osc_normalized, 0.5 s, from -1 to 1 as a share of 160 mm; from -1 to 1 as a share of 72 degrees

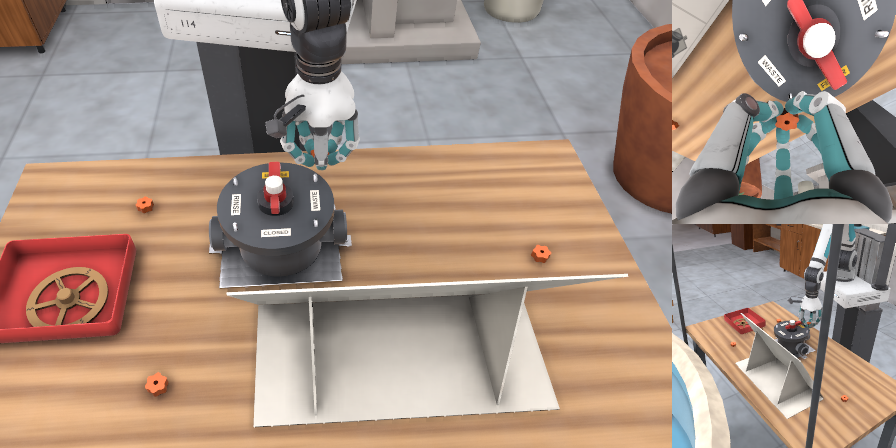R 364 220 163, 1 1 -100, -98 -20 -1, 22, tips 0 -16 145, 17 -7 144, 13 18 146, -12 14 145, -15 -4 145. Camera 969 345 724, -64 -11 -76, -17 99 1

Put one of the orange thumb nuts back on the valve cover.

[0.002, -0.048, -0.113, 0.003, 0.004, 0.014, 0.91, 0.000, 0.000, 0.000, 0.007, 0.008, 0.000, 0.000, 0.000, 0.000, 0.010, 0.010, 0.004, 0.000, -0.008, 0.000]
